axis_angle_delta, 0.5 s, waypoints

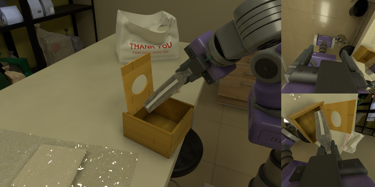R 279 -406 228, -44 -55 -71, -21 -71 68, 20. L 428 -33 335, 0 0 -100, 0 -100 0, 94. Camera 743 -326 456, -78 -34 -53, -40 91 1

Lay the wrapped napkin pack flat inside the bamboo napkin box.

right position: 0.3 -1.7 -6.8; rotation: 0.05 1.00 -0.02 5.1; gripper: 1.8
left position: 0.0 0.0 0.0
